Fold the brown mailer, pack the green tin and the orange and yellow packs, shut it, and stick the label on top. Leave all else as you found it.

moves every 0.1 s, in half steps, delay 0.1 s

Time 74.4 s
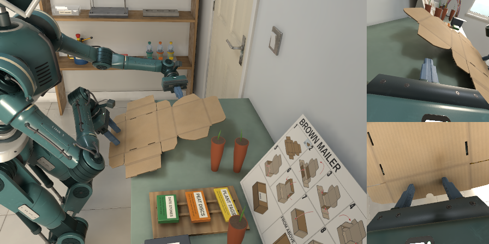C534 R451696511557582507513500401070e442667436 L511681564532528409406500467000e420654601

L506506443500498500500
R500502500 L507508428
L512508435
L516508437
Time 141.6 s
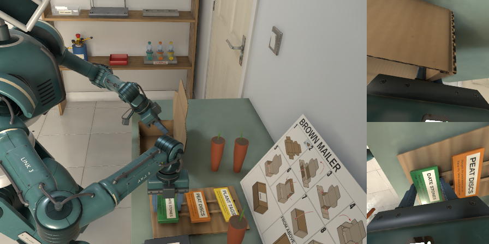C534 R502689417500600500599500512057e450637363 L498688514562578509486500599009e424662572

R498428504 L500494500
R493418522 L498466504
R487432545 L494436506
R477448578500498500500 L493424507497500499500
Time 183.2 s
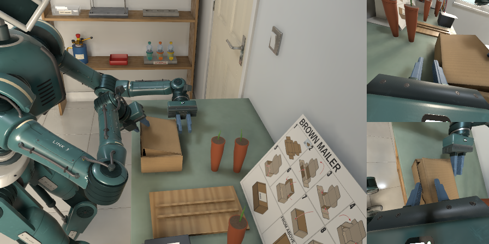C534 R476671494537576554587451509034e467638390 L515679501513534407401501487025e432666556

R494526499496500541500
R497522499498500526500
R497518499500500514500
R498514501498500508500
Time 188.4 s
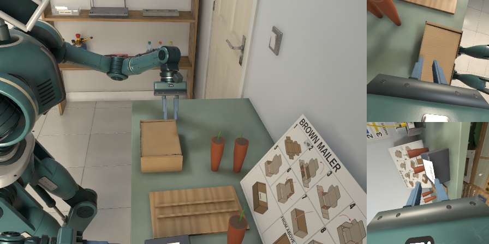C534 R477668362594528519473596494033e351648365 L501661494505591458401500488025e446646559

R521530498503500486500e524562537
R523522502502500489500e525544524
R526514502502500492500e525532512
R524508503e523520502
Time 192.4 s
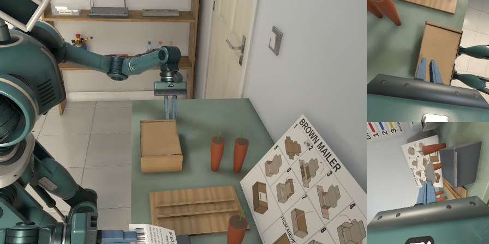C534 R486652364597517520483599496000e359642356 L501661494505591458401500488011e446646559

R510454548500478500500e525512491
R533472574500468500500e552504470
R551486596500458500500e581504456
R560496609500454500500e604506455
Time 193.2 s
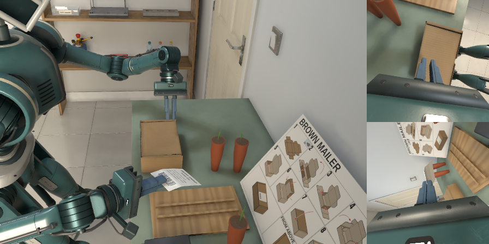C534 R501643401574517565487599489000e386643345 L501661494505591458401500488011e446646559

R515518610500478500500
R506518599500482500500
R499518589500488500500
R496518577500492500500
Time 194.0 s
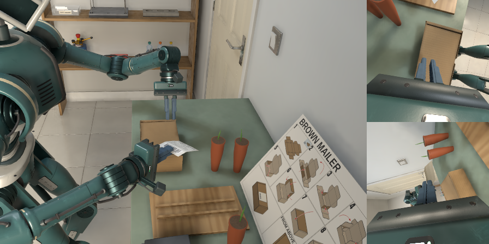C534 R503650438558517579490598486000e415634343 L501661494505591458401500488011e446646559

R496504522
R497502517502498499500e516490502
R497502521503496501500e524482503
R497504521e527468504
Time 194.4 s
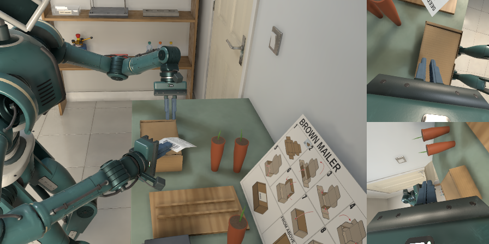C534 R502651444557516580491599486000e421630344 L501661494505591458401500488011e446646559

R499504510500502500500e526462502
R498504508e518474502
R498504511e517484503
R498506516
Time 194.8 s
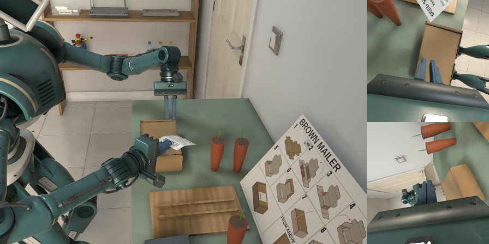C534 R501652447557517580490599487000e427624344 L501661494505591458401500488011e446646559

R500504514
R498504516
R498504516
R498504516
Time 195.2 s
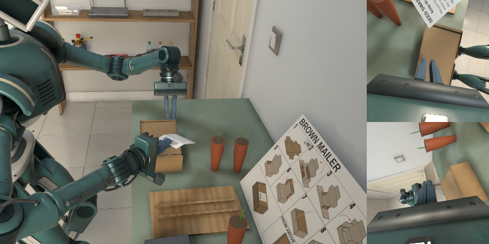C534 R501652450557517580490599487000e429623345 L501661494505591458401500488011e446646559

R498504516
R497502517
R493506536500504500500
R486514562500512500500
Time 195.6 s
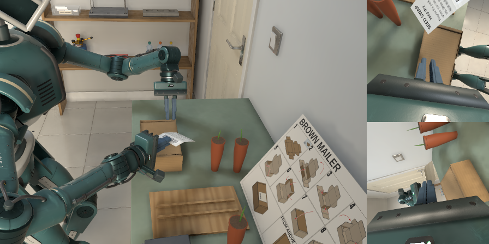C534 R501653454558517580490599487000e432623347 L501661494505591458401500488011e446646559

R480520575500522500500
R474522573498536501500e584542569
R468520564498546501500e581574590
R465520552498552501500e572596613
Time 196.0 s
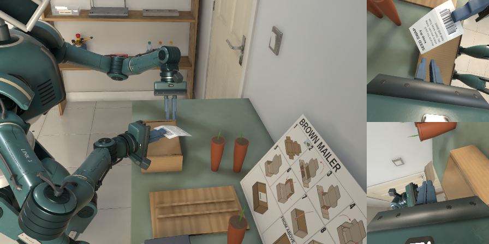C534 R496657469572517567488599488000e448626357 L501661494505591458401500488011e446646559

R466514542500556500500e559606629
R463512539501562497500e531630655
R457514540501568497500e490650680
R462512530502556499500e467620649
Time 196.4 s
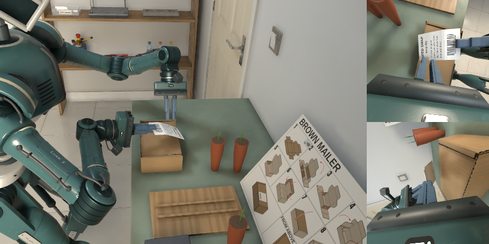C534 R488661479593517532484599494000e460649385 L501661494505591458401500488011e446646559

R477506513501530502500
hold
R502500499502502499500
hold
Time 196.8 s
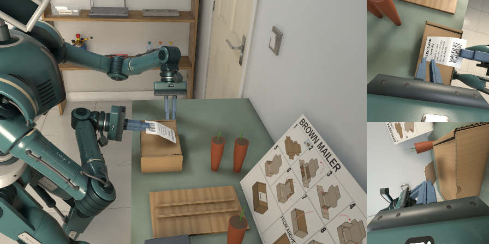C534 R483662482598518513483598497000e455664404 L501661494505591458401500488011e446646559

hold
hold
hold
R500514500e484514494
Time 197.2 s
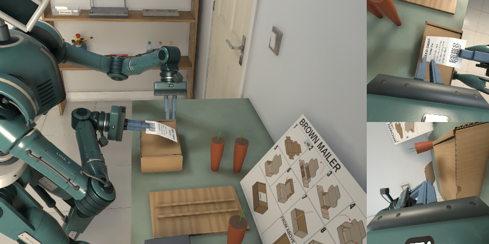C534 R483662482598517513483599498000e455665405 L501661494505591458401500488011e446646559

R498528501e470528491
R497532499e467530491
R497528499e474522493 L501502497
R497524499e477518494 L503516479
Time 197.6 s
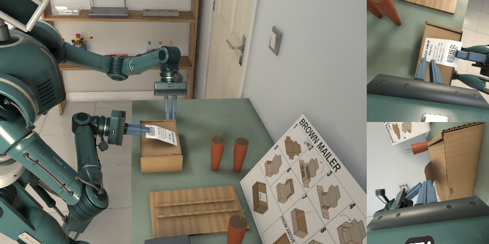C534 R483667482598517513483599498000e450669403 L501661494505591458401500488011e446646559

R497522499e479516494 L504530459
R499520498e479516494 L506538455
R499518498e481514496 L505536463500498500500
R498512501e486508497 L502534477
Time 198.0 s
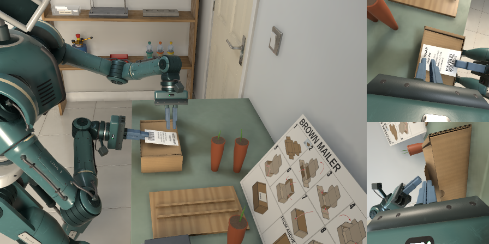C534 R483672482598517513483599498000e446673402 L502667486505591458401500488011e447648555

R498504501 L501532490
L501526497
L500522500
L501516502
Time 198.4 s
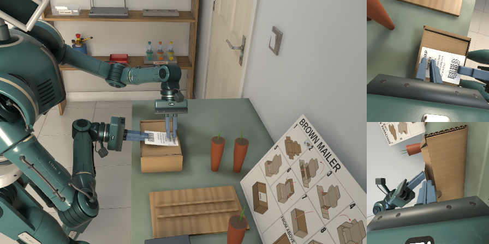C534 R483673482598517513483599498000e444674402 L502673484505591458401500487011e446651553

L501514502
hold
hold
hold
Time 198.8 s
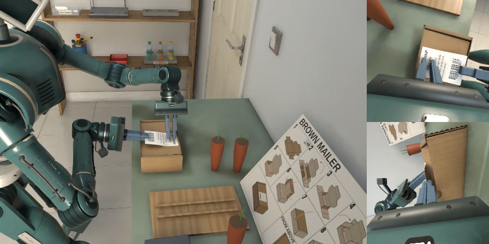C534 R483673482598517513483599498000e444673402 L502674484506590458401500487011e445651553

R500496500500500500514
R497494499e488510501
R487494499e478516500
R476498497e474518501
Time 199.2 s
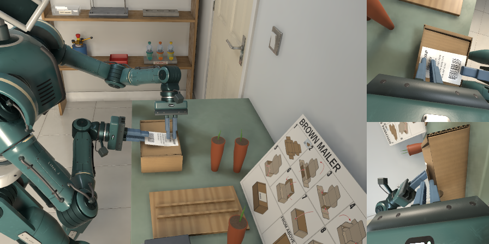C534 R482672482598517513483599498014e442675402 L502674484505590457401500487010e445652553

R468498495e477516501 L501512502
R469500497e472518502
R472498497e466522503
R473494496e472516504 L498510501
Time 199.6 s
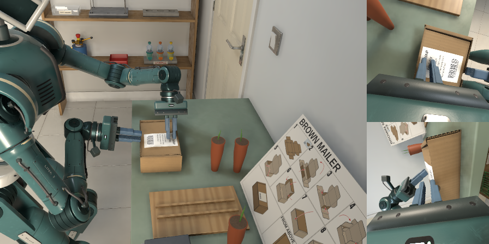C534 R476671481598517513483599498014e438678401 L502674484506590458401500487010e445652553

R483494499 L493498500
R496498501 L483484499
R500500500 L466480496
L456490495
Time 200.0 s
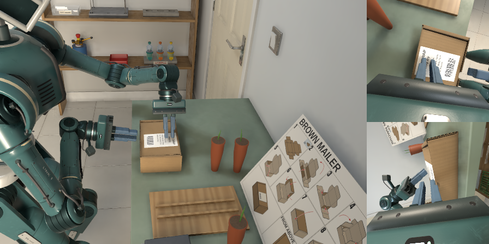C534 R473671481598517513483599498014e434680402 L500672484506591458401500487011e445652553

L463504495
L479514497
L490520499
L494516499
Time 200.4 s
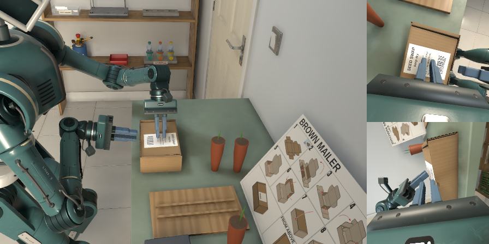C534 R473671481598517513483599498014e434680402 L493673483506591458401500487011e442654555

L490498499
L481482496
L465480494
L455490494
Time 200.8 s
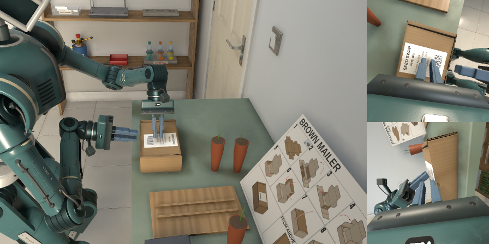C534 R473671481598517513483599498014e434680402 L490672482506591458401500487011e441655556

L465506497
L482514498
L492520498
L494516499
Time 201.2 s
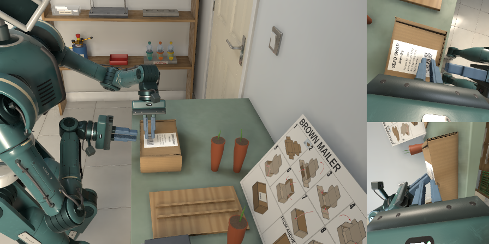C534 R473671481598517513483599498014e434680402 L484674482506591458401500487011e439658558

L497492499
L500472500e513482501
L502474499
L500490500
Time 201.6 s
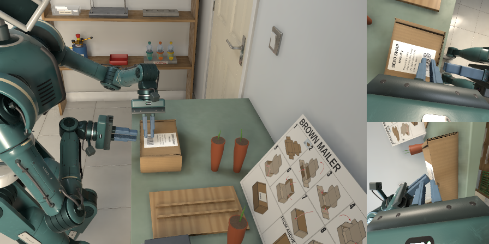C534 R473670481598517513483599498014e434680402 L484671482506591459401500487011e439657558

hold
hold
hold
R503472508499500506540e486512519 L498484540496496501540
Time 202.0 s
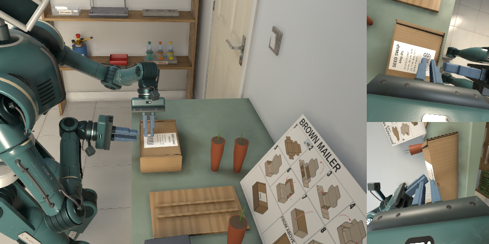C534 R473671481598517513483599498014e434680402 L484671482506591458401500487011e440656558

R504444514498500511540e471522543 L494468581492494498540
R502432518499500513540e466524561 L491460602491492497540
R504434517499500513500e465520571 L490462598492490498538
R507432514498500511500e464516584 L494462595493490500500
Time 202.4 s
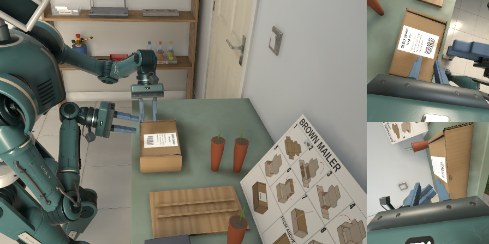C534 R474659484596524513476597497042e430683410 L482664498509588454402501482036e434655569

R504436514498500511500e467508587 L493462598492490498500
R501462509e480502557 L493462598490492499500
L493462598490492499500
R502500499 L494462595492490498500
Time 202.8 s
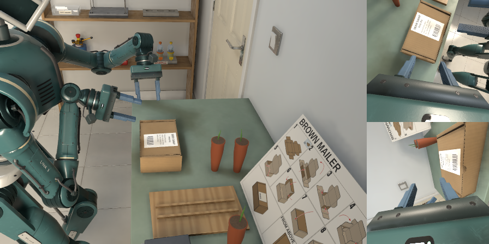C534 R474649486594531513469595496059e423685425 L480656519514584448403500475060e423652582

L495464590493490497500
L497478557
L499494520
hold
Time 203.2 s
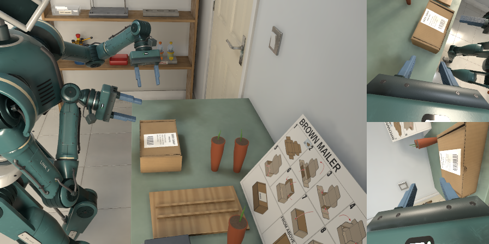C534 R475649486594531513470595496059e423686425 L479650534518582445405501470060e413648591

hold
hold
L500500500498500501500
hold
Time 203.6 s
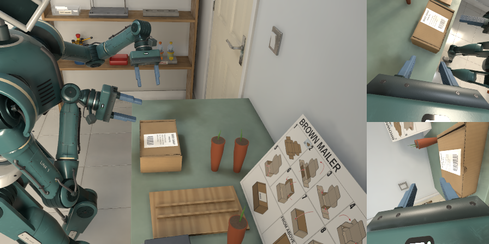C534 R475649486594530513470595496059e423685425 L479650534517582446405501470060e413648591

hold
hold
hold
hold
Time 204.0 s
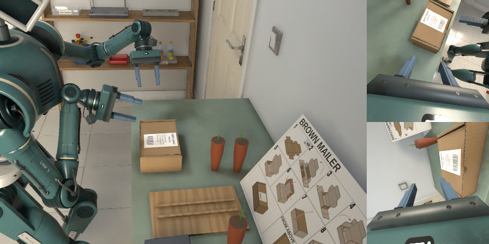C534 R475649486594530513470595496059e423685425 L479650534517582445405500470060e413648591

hold
hold
hold
hold
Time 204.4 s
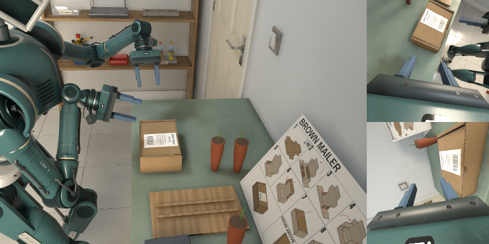C534 R475649486594530513470595496059e423686425 L479650534517582445405500470060e413648591

hold
hold
hold
hold
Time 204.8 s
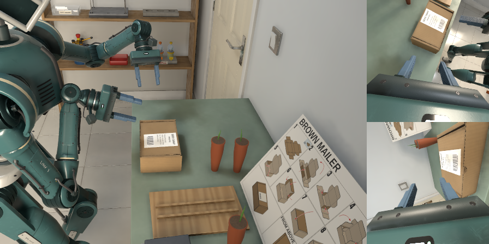C534 R475649486594530513470595496059e423686425 L479650534517582445405500470060e413648591

done
